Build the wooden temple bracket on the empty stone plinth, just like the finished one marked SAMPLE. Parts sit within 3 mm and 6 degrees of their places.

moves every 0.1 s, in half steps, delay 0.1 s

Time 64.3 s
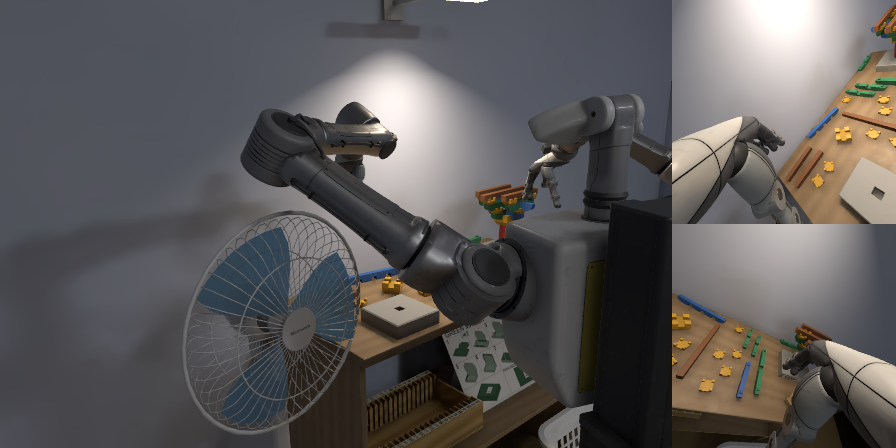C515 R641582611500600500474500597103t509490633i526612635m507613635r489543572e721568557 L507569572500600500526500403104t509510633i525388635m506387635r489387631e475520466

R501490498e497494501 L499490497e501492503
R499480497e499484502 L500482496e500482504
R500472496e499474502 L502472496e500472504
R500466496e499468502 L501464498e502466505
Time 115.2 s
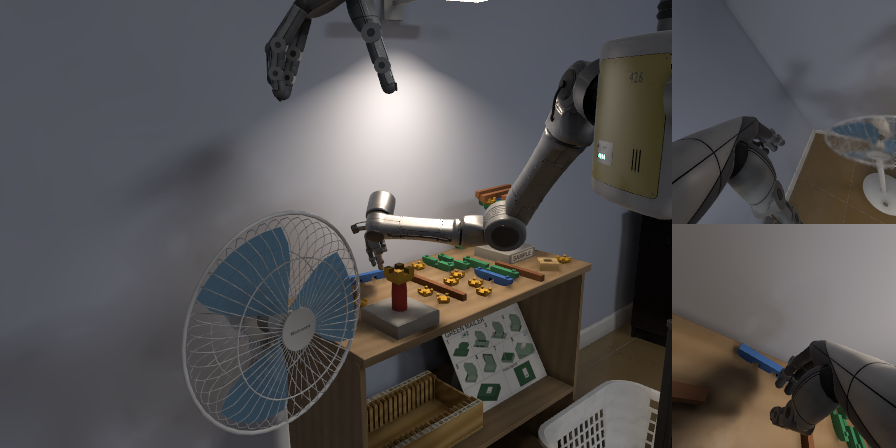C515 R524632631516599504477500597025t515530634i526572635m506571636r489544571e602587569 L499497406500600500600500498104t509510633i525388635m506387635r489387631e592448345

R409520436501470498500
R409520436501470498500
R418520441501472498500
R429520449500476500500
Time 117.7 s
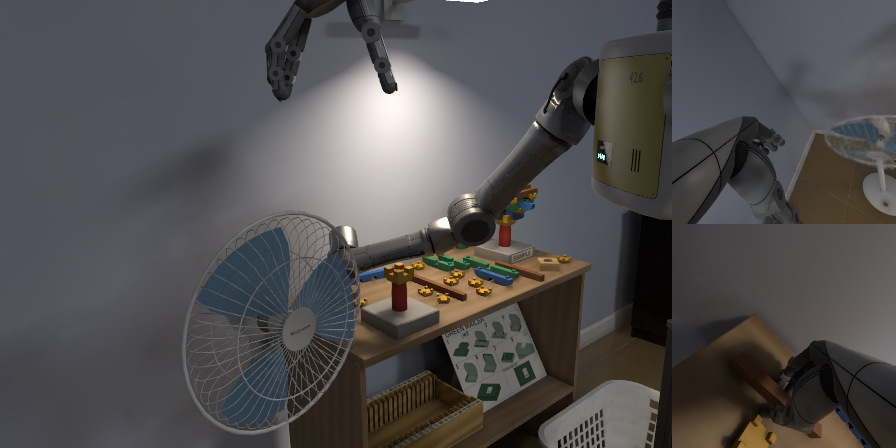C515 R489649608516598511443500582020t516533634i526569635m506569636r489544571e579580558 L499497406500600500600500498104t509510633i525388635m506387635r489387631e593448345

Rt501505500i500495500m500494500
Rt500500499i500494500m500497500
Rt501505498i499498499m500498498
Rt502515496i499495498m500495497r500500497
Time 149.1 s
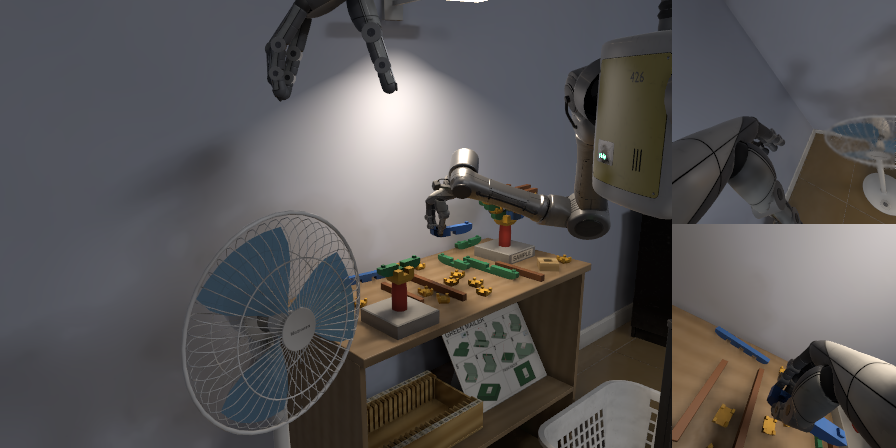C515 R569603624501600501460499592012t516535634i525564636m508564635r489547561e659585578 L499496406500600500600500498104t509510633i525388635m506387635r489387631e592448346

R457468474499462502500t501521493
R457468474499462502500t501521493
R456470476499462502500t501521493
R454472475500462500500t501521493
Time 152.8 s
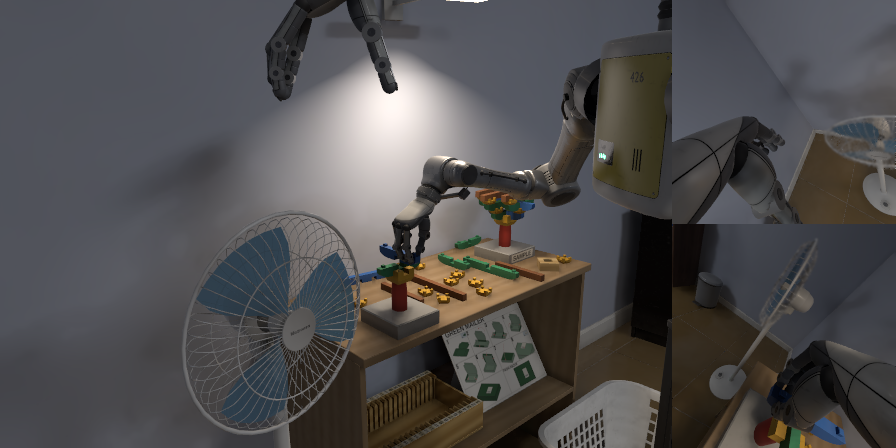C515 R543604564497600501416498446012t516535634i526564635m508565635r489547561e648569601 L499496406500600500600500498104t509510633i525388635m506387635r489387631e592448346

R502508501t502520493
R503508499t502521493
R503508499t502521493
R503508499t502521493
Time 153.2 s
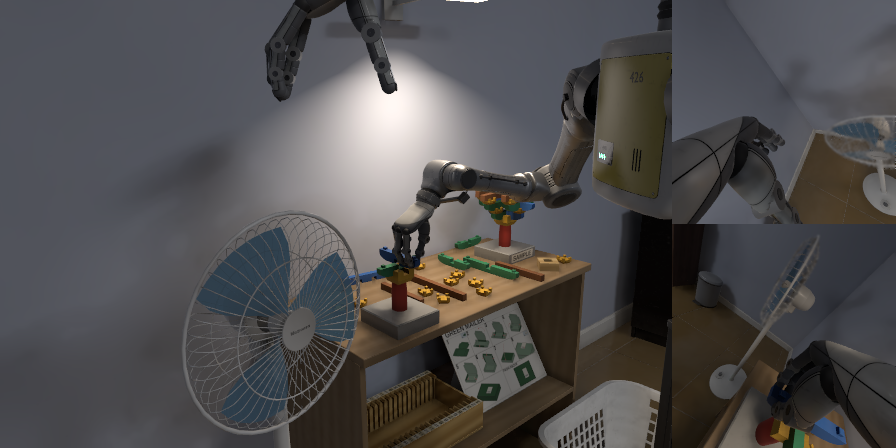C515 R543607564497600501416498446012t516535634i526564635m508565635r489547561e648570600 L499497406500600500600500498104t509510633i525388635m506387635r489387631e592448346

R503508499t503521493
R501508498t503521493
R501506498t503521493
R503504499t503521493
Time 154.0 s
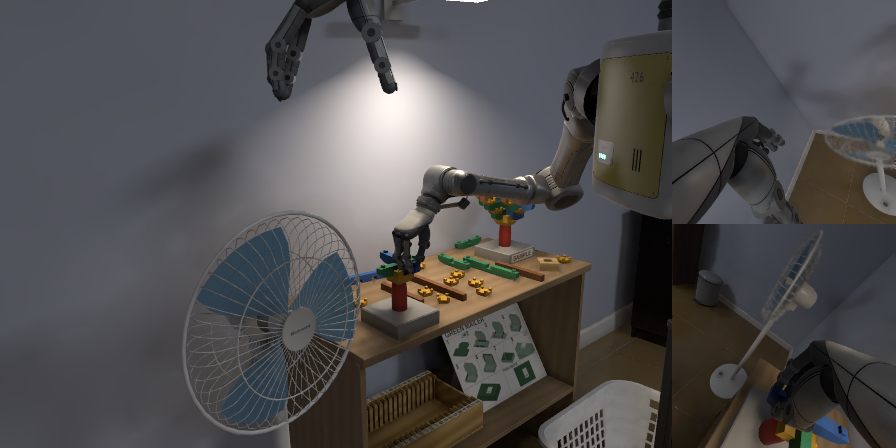C515 R543610564497600501416498446012t516535634i526564635m508565635r489547561e649571599 L499496406500600500600500498104t509510633i525388635m506387635r489387631e592448346

Rt503521492
Rt503520493
hold
R502496501
R502492501
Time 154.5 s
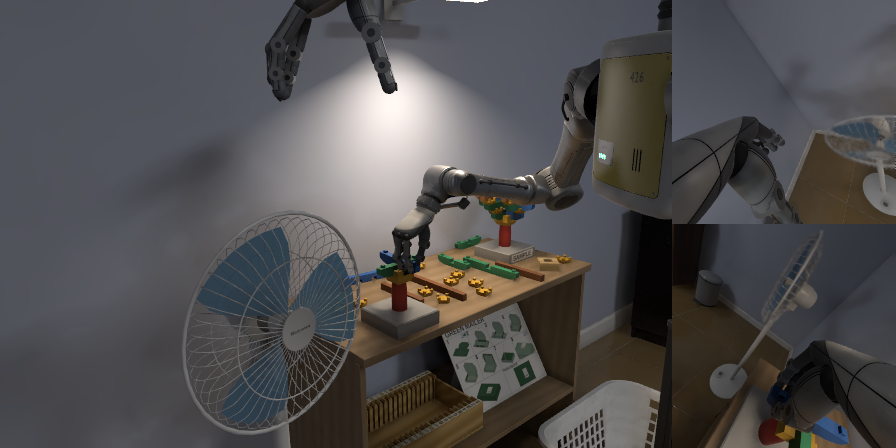C515 R543610564497600501416498446012t516535634i526564635m508565635r489547561e649571599 L499497406500600500600500498104t509510633i525388635m506387635r489387631e592448346

R502492501497500496500
R500492504492500494500
R501494507492500494500
hold
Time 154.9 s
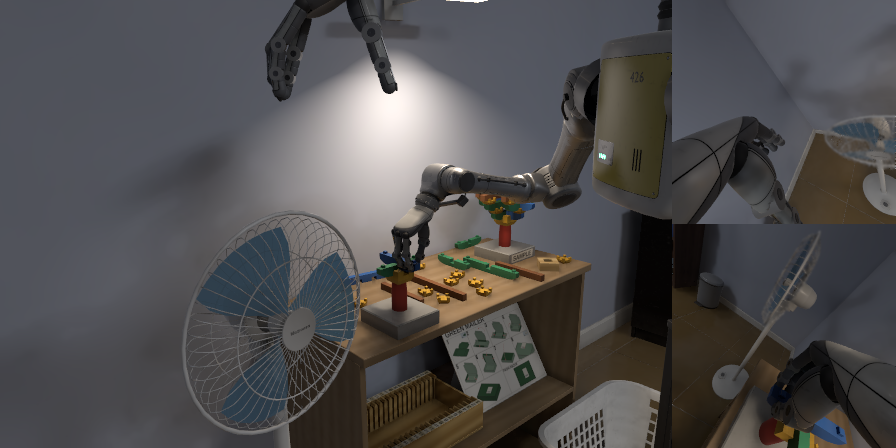C515 R543609565500600498416499446012t516535634i526564635m508565635r489547561e647569600 L499497406500600500600500498104t509510633i525388635m506387635r489387631e592448346

R503500499
R503502499
R503504499
R503506499
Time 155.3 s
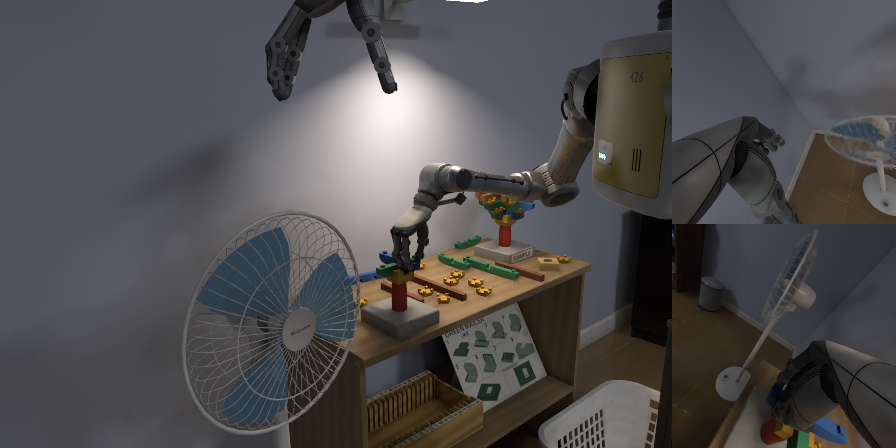C515 R543609565501600497416499446012t516535634i526564635m508565635r489547561e647569601 L499496406500600500600500498104t509510633i525388635m506387635r489387631e592448346

R501506498
hold
hold
R502502501
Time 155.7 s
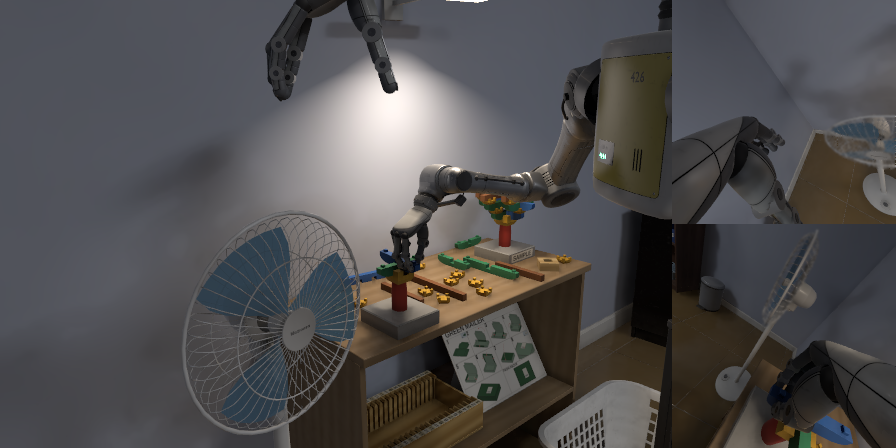C515 R543609565501600497416499446012t516535634i526564636m508564635r489547561e647569601 L499496406500600500600500498104t509510633i525388635m506387635r489387631e592448346

hold
hold
R502498501
R502496501
R500496500493500501500e499504497
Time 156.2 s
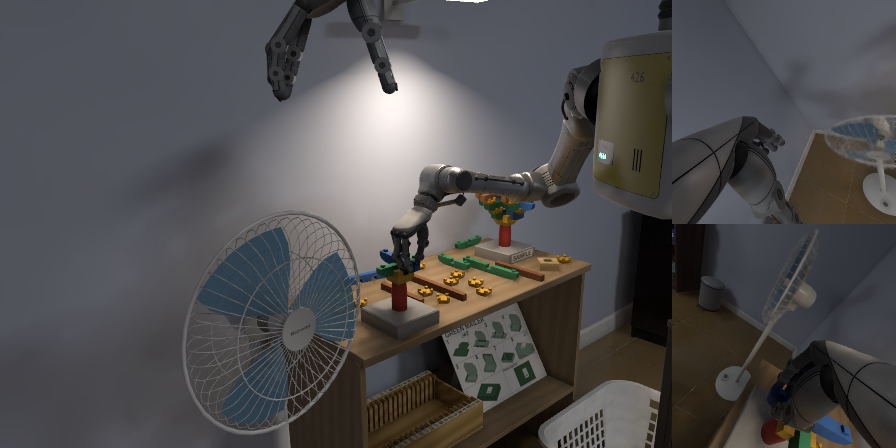C515 R543609565501600497416499446012t516535634i526564635m508564635r489547561e647569601 L499497406500600500600500498104t509510633i525388635m506387635r489387631e592448346

R497498501486500502500
R498500499488500501500
hold
R501500498
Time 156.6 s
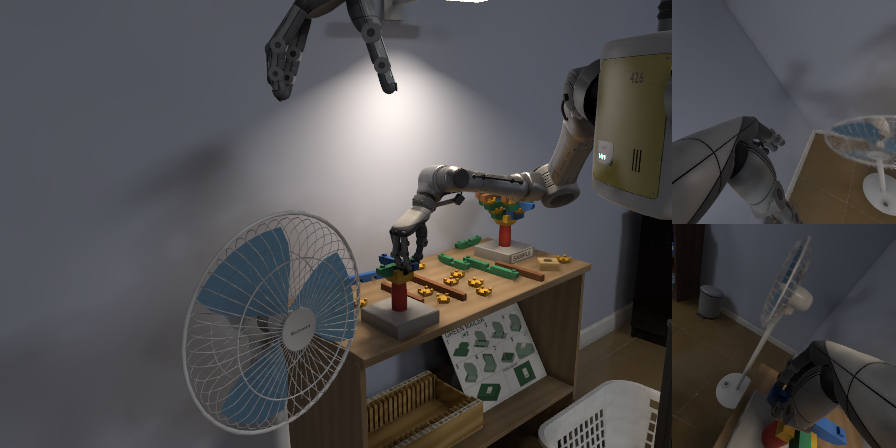C515 R542609565501600490416495446012t516535634i526564635m508565635r489547561e647569601 L499497406500600500600500498104t509510633i525388635m506387635r489387631e592449346

R502502501
R502504501
R503506499
hold
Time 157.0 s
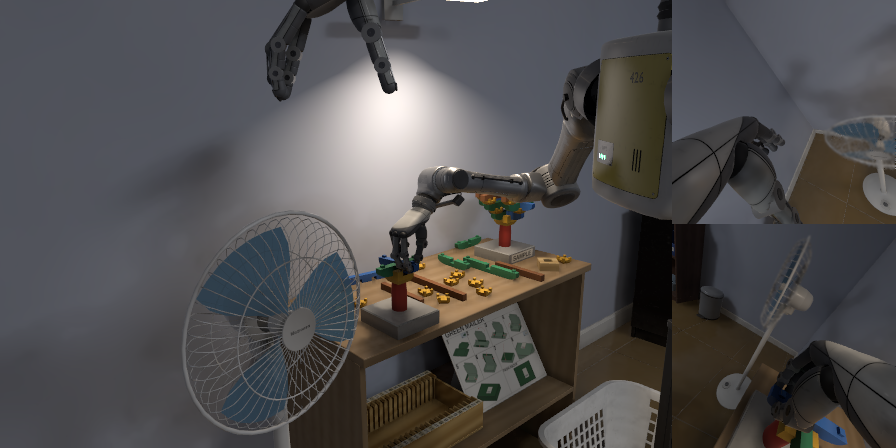C515 R542610565501600490416495446012t516535634i526564635m508565635r489547561e647570601 L499496406500600500600500498104t509510633i525388635m506387635r489387631e592449346

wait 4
R501498498
hold
hold
hold
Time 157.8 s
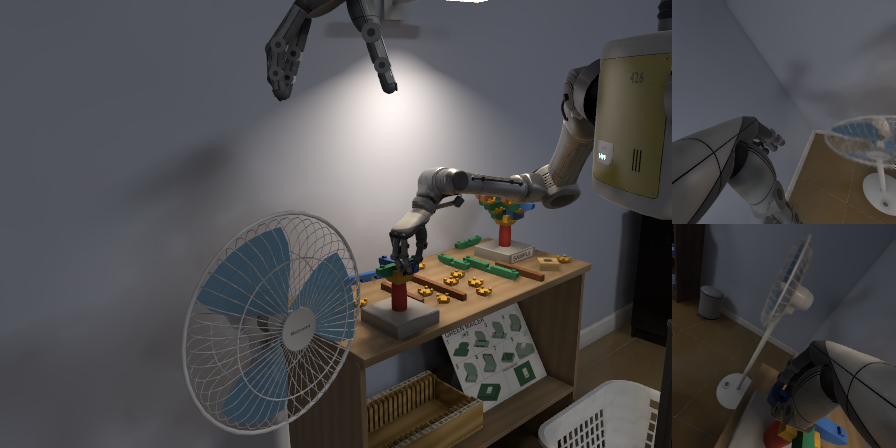C515 R542611565501600490416495446012t516535634i526564635m508565635r489547561e647570600 L499496406500600500600500498104t509510633i525388635m506387635r489387631e592449346

R502500496502500501500
R504502497
R504504497503498504500
R503506499503498504500
R503506499504498502500
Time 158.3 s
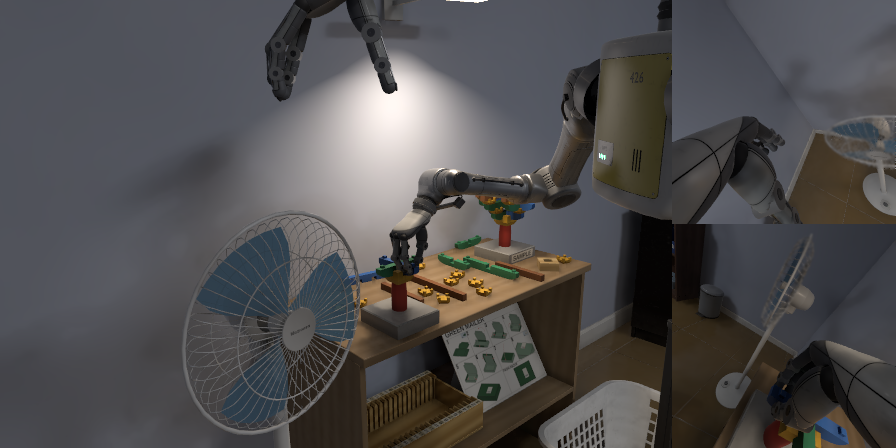C515 R542611565500600491416495446012t516535634i526564635m508565635r489547561e648570600 L499497406500600500600500498104t509510633i525388635m506387635r489387631e592449346

R503504499504500502500
R501500498502500501500
R501500498
hold
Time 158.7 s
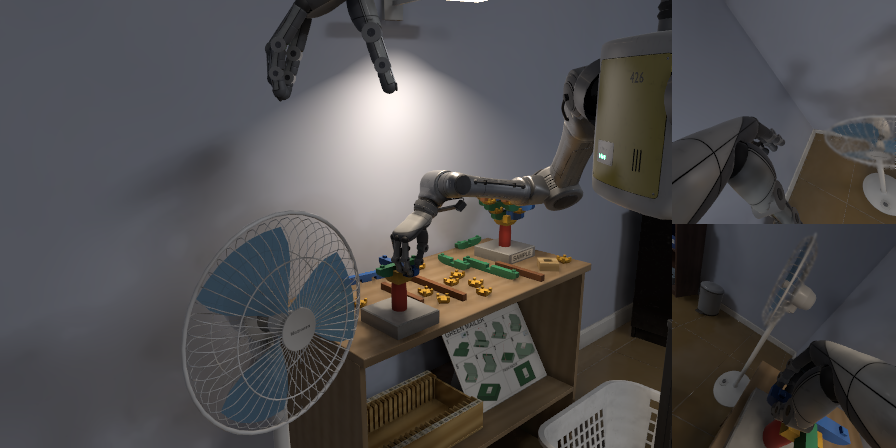C515 R542612565499600493416495445012t516535634i526564636m508565635r489547561e648571599 L499496406500600500600500498104t509510633i525388635m506387635r489387631e592449346

hold
Rt504515495i498492497m499492496
Rt501505499i499497499m500497499
Rt500499500i500501500m500501500
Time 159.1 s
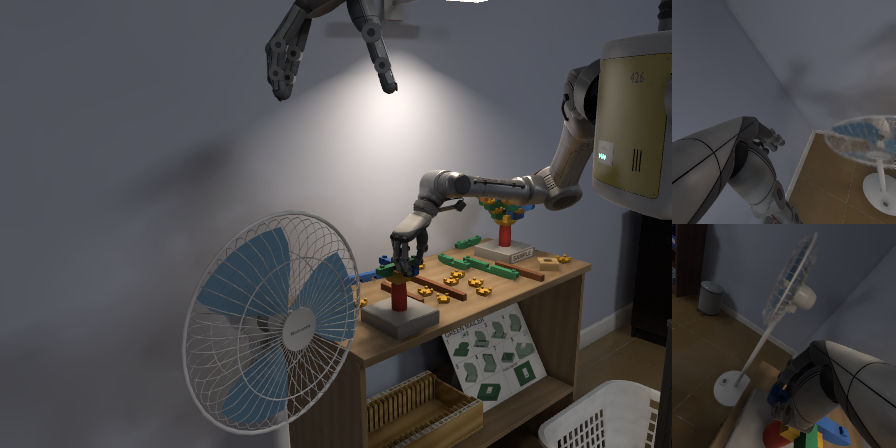C515 R542612565499600493417495445013t516535634i526564635m507564635r489547561e648571599 L499496406500600500600500498104t509510633i525388635m506387635r489387631e592449346

hold
Ri500501500m500501500
Rt500500499i500501500m500501500
Rt500498500i500503500m500503500
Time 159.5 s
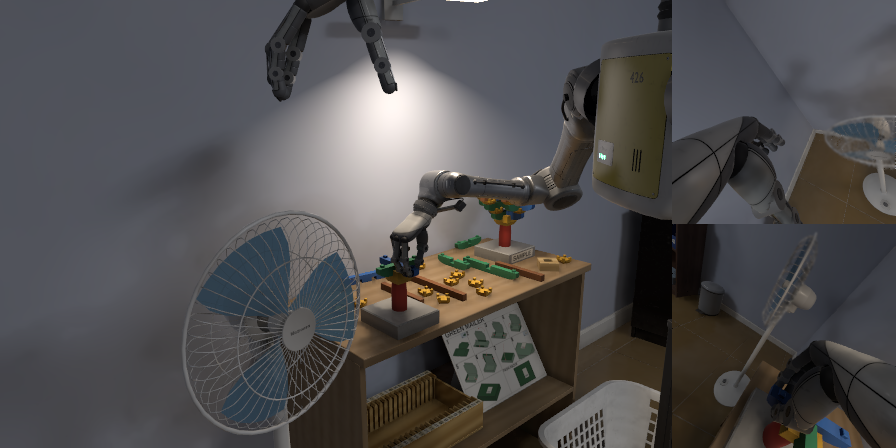C515 R542613565499600493417495445016t516533634i526566636m508566635r489547561e648571599 L499497406500600500600500498104t509510633i525388635m506387635r489387631e592449346

Rt499493500i500508500m500507500r500499503
Rt498490500i500510500m500510500r500498506
Rt498490500i499511500m499511500r500497507
Rt499494500r500498507
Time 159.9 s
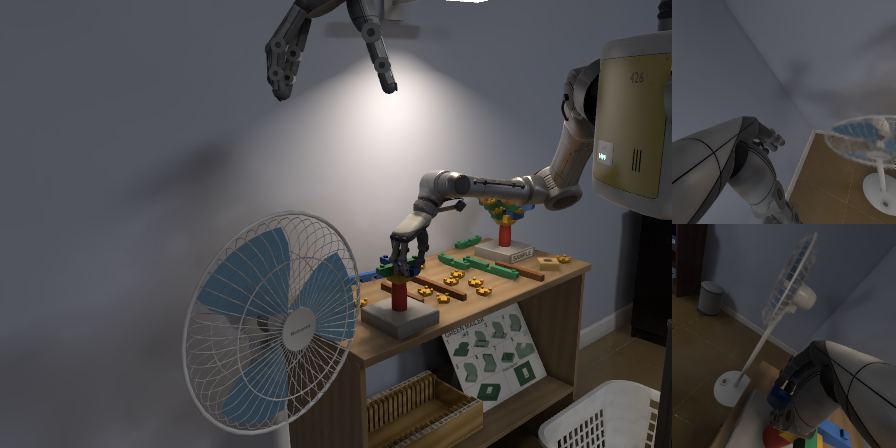C515 R542613565499600493417495445033t514525634i526575636m508575635r489545565e648571599 L499497406500600500600500498104t509510633i525388635m506387635r489387631e592449346

Rt500498500
Rr500500503
hold
R503496499
R504486500
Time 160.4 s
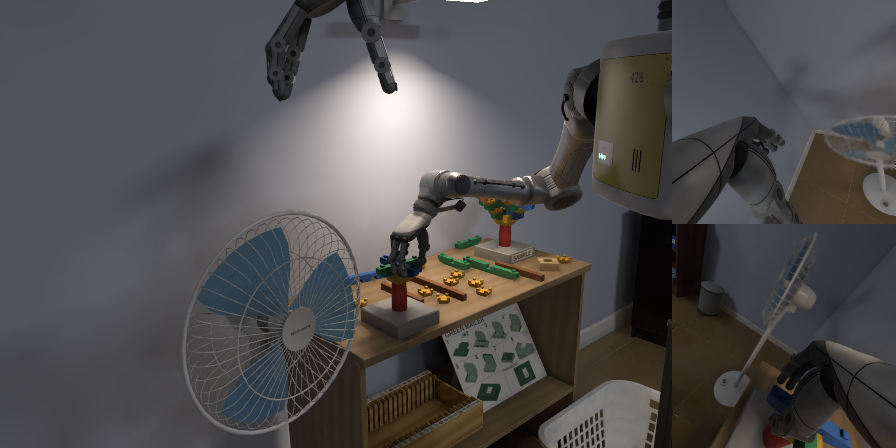C515 R542613564499600493417495445042t514522634i525580636m507580635r489543571e648571599 L499496406500600500600500498104t509510633i525388635m506387635r489387631e592449346

R503474504
R492462512498502499500
R478456525496504498500
R459456546495506497500
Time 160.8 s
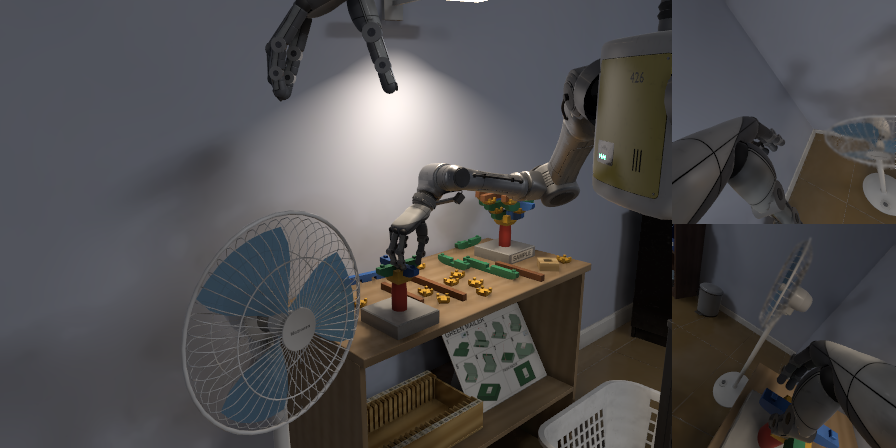C515 R541607566499600493416495446042t514522634i525580636m507580635r489543571e647569601 L499496406500600500600500498104t509510633i525388635m506387635r489387631e592449346

R440460566493508496500e441476524
R429466574490510497500
R425476574488510496500
R423496573490510497500
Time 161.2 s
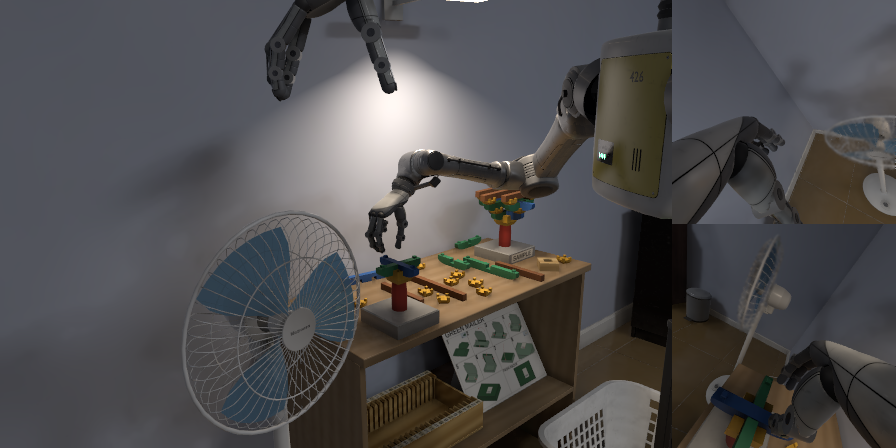C515 R528599580501599486413494451042t514522634i525580636m507580635r489543571e636564606 L499497407500600500600500498104t509510633i525388635m506387635r489387631e592448346

R426518566492510498500
R433548549492510498500
R439574532494508499500
R445592517497506501500
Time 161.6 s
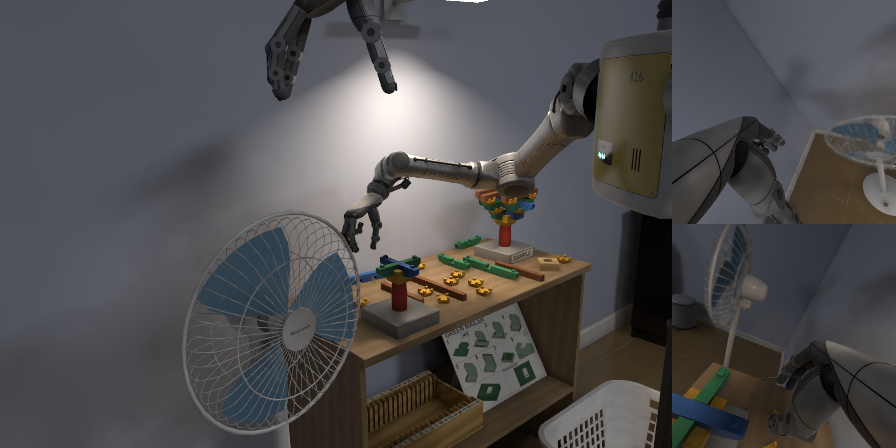C515 R512606592503598478410493458042t514522634i525580636m507580635r489543571e621562606 L499496407500600500600500498104t509510633i525388635m506387635r489387631e592448345

R449596508
R453596503
R457594501
R467586499
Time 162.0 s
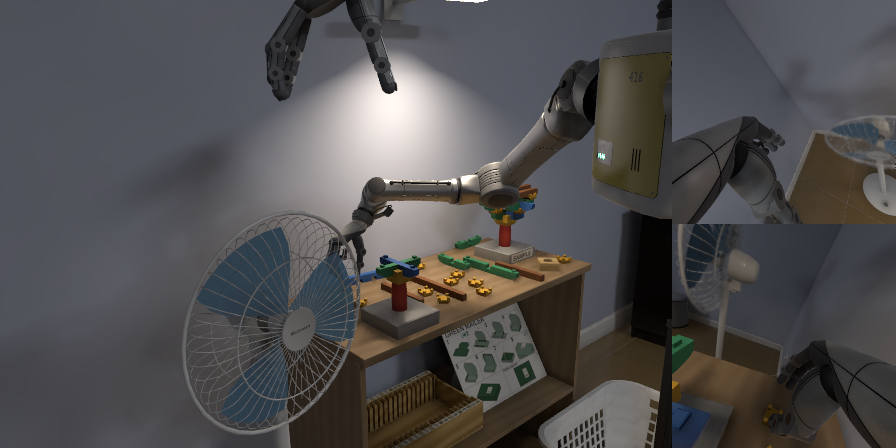C515 R501626594502597477409492459042t514522634i525580636m507580635r489543571e608567599 L499496407500600500600500498104t509510633i525388635m506387635r489387631e592448345

R477574497
R486556497
R495538497
R501520498
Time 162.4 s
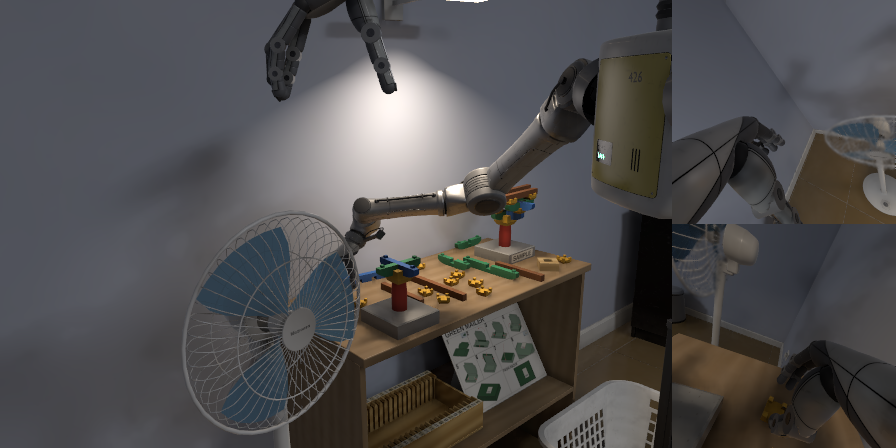C515 R496640594502597477409492459042t514522634i525580636m507580635r489543571e597570591 L499497407500600500600500498104t509510633i525388635m506387635r489387631e593448345

hold
hold
hold
hold
R502506501501500498500
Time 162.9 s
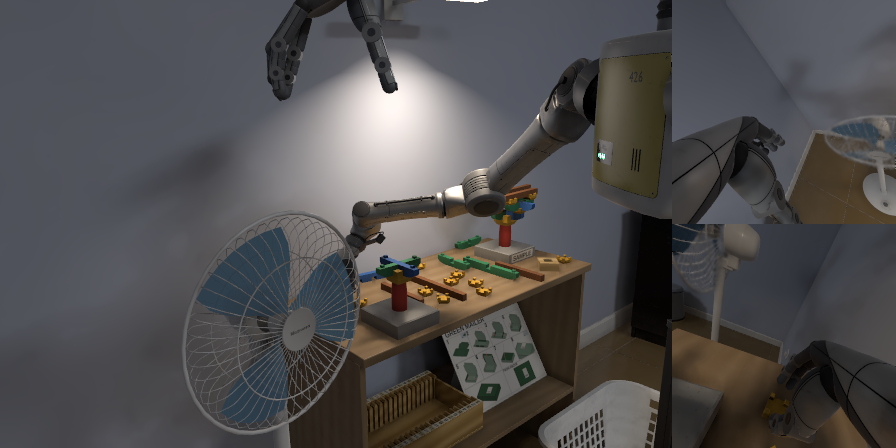C515 R496642594502598478409492459042t514522634i525580636m507580635r489543571e595570590 L499496406500600500600500498104t509510633i525388635m506387635r489387631e593448345

R502514501
R502518501
R503520499
R503520499
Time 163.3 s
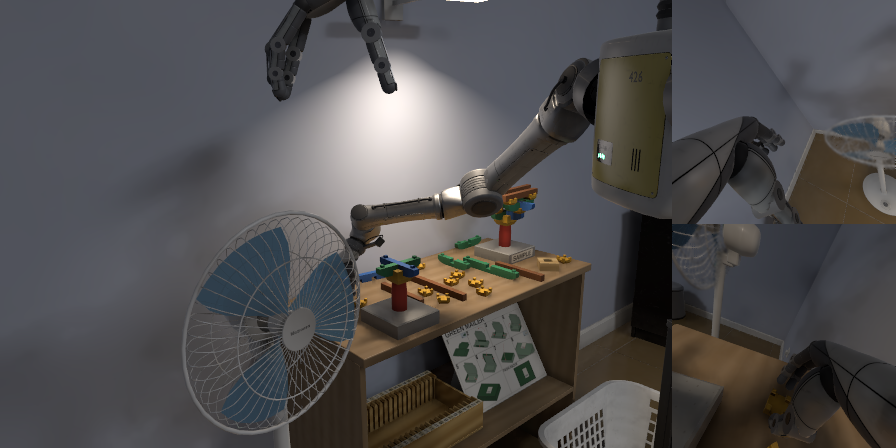C515 R496645595503598478409493459042t514522634i525580636m507580635r489543571e594570589 L499497406500600500600500498104t509510633i525388635m506387635r489387631e592448345

R503518499
R503514499
R503510499
R503504499
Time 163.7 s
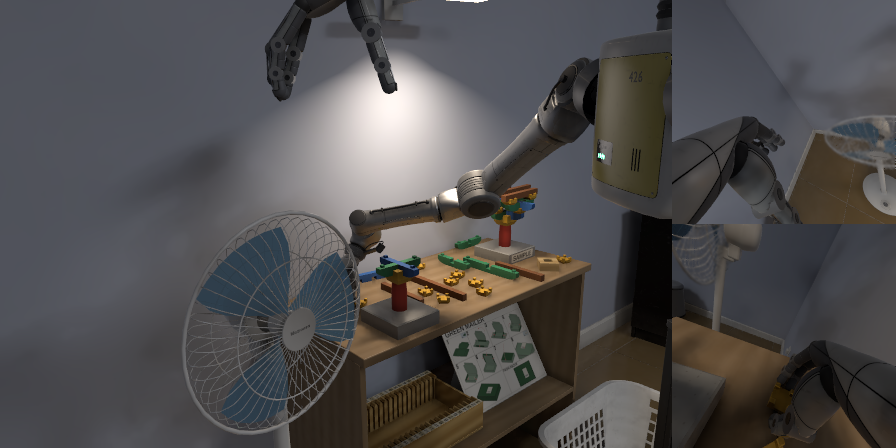C515 R496650595502598478409493459042t514522634i525580636m507580635r489543571e591570587 L499497406500600500600500498104t509510633i525388635m506387635r489387631e593448345

R503502499
hold
Rt500500501
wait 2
Rt500503500i500496500m500497500
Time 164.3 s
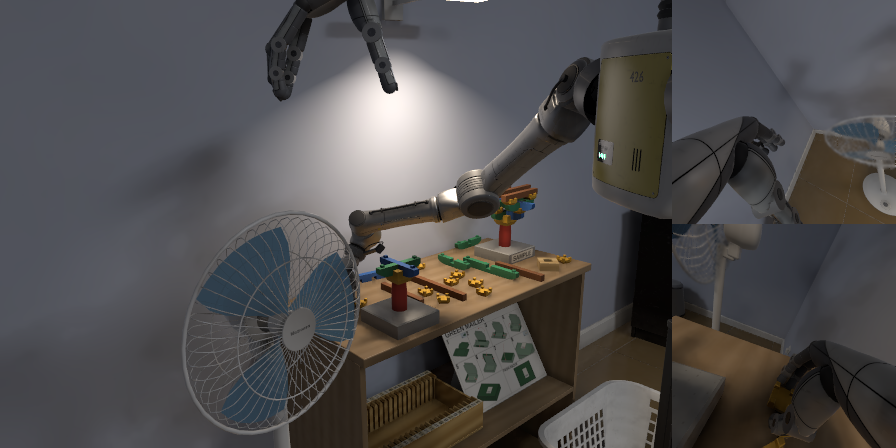C515 R496650595503598478409494460042t514522634i525580636m507580635r489543571e590570586 L499496406500600500600500498104t509510633i525388635m506387635r489387631e592448345

R503500499t501505500i500494500m500495500
Ri500494500m500495500
Rt501506500i500494500m500495500
Rt501505500i500494500m500495500
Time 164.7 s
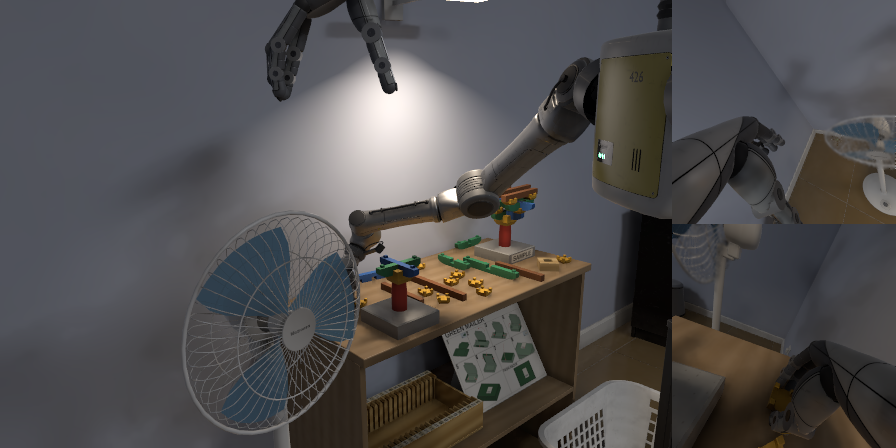C515 R496650595503598479409494460033t514525634i525574636m507575635r489543571e590570586 L499497406500600500600500498104t509510633i525388635m506387635r489387631e592448345

Rt500501500i500497500m500495500
Rt501506499i500497499m500498499
R504500497t501515497i499494498m500495498r500500498
R504500497t502523494i499490497m500492497r500500497
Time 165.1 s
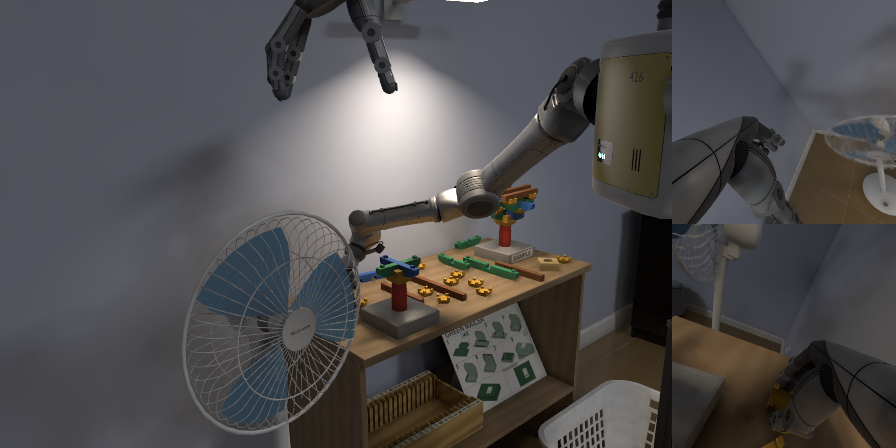C515 R496650595503598478409494459031t514525635i526571636m507573635r489543571e590570586 L499497406500600500600500498104t509510633i525388635m506387635r489387631e592448345

Rt502524493i499490497m500491496r500500497
Rt502524493i498488497m499490496r500500497
R504496497t502523493m499489496r500500497
R504486497t502523493r500500497
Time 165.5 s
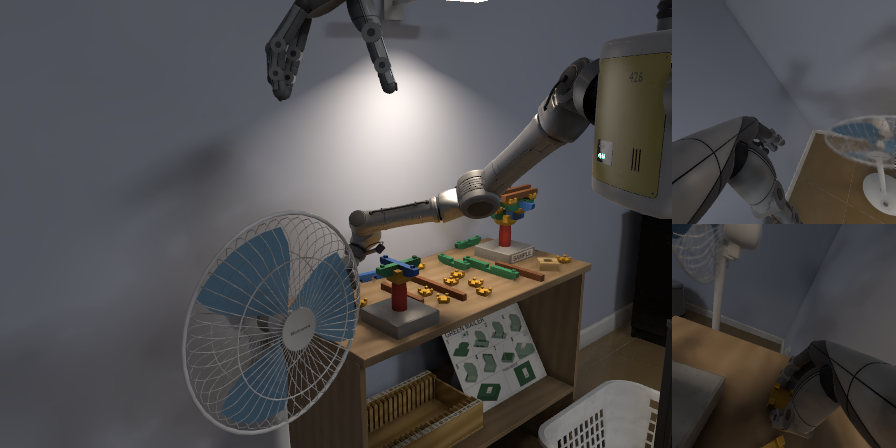C515 R496650595503598478409493459028t515527634i526571636m507573635r489543567e591570586 L499496406500600500600500498104t509510633i525388635m506387635r489387631e592448345

R503470499t502519495i499489497m500491497r500500497
R505446498t501516496i499490497m500492497r500501497
R512428499t501516496r500501497
R524414496t501518495
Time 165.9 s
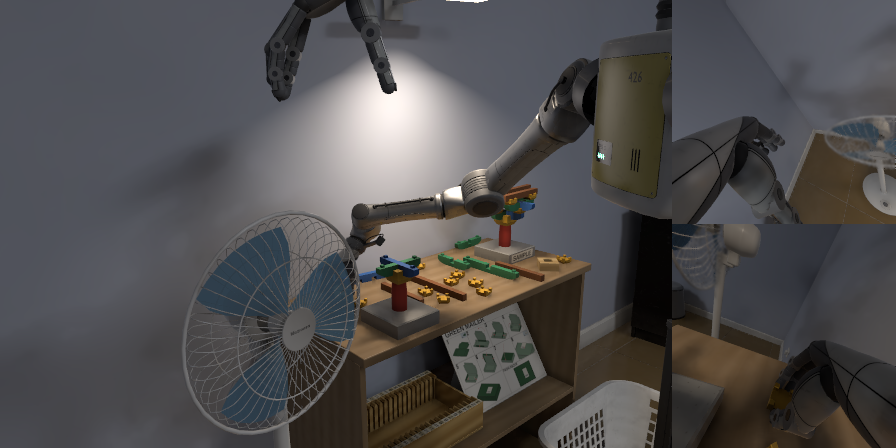C515 R496642595502598479409493459029t515527634i526571636m507572635r489544563e595570589 L499497407500600500600500498104t509510633i525388635m506387635r489387631e593448345

R533404497t502520495i499490497m499491497r500501498
R541402494t502523494i499489497m499490497
R546404494t502524494i499488497r500501499
R551408492498498499500t502524494r499502499
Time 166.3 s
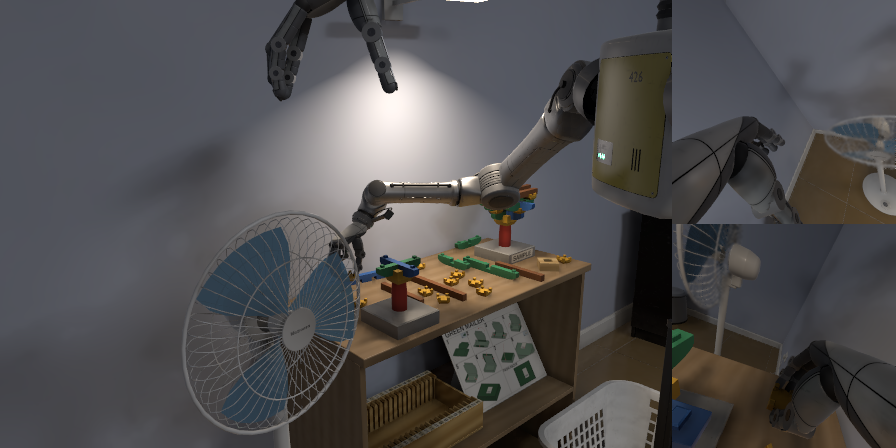C515 R503623594502598479409493460028t515527634i526571636m506572635r489545561e608568598 L499496407500600500600500498104t509510633i525388635m506387635r489387631e593448345

R556410490498496499500t502523493
R564414489498492499500t502523493
R570420486498490499500t502523493
R581438482498488499500t502523493m500489496
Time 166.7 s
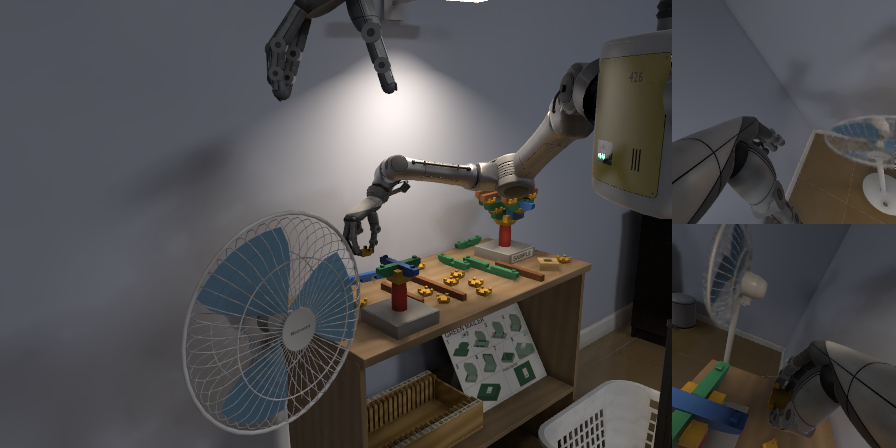C515 R515604592503598479410493456028t515527634i526571636m506573635r488547560e621563606 L499496407500600500600500498104t509510633i525388635m506387635r489387631e592448345

R590460476498486499500t502523493i498487496
R595484472498486499500t502523493e572494507
R593500471499486497500t502523493e572500498
R581512472499488497500t502523493
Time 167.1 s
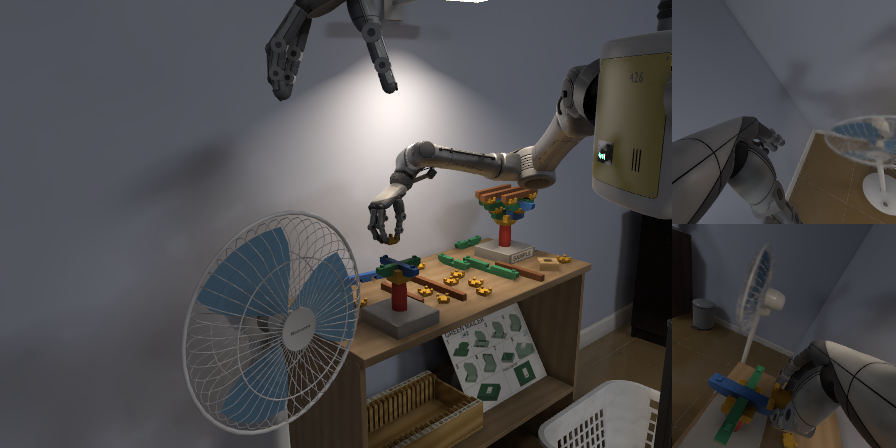C515 R534598587504598480415493448028t515527634i526571636m507572635r488547560e637559610 L499497407500600500600500498104t509510633i525388635m506387635r489387631e592448345

R565516477498490499500t502523493
R546520485t502523493
R530520490t501517496i498491497m499493497
R514512494498498499500t501517496
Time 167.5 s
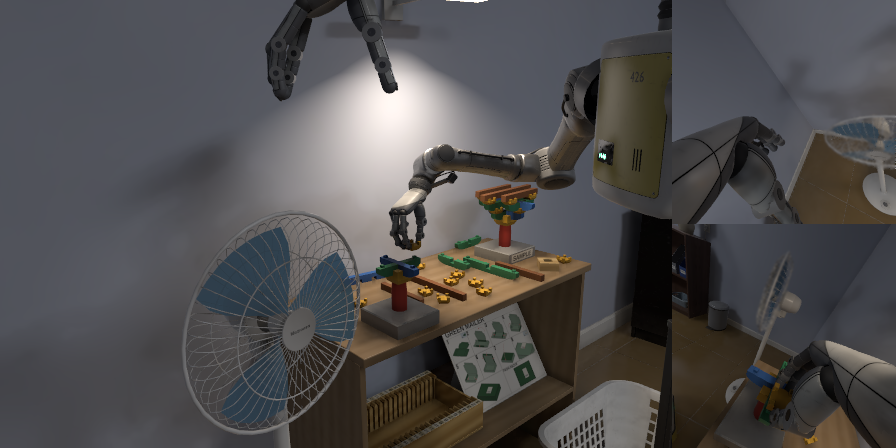C515 R546601583506598480418493444028t515527634i526571636m507572635r488547560e649559609 L499496406500600500600500498104t509510633i525388635m506387635r489387631e592448346

Rt501517496
Rt501517496i499491498m500493498
Rt501517496
Rt501517496
